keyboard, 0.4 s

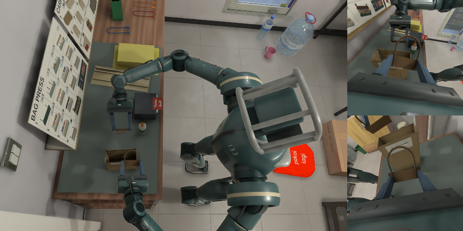R -103 1121 418, 9 58 -81, -99 9 -5, 63. L -44 1050 232, -11 45 89, 99 12 6, 63. Base. Camera 1259, 11 91 40, 99 -12 0

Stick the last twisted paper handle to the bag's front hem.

R> a1 r2 s38 k15 q1 j1 x3 L> a16 f21 s21 i15 q1 l1 x3
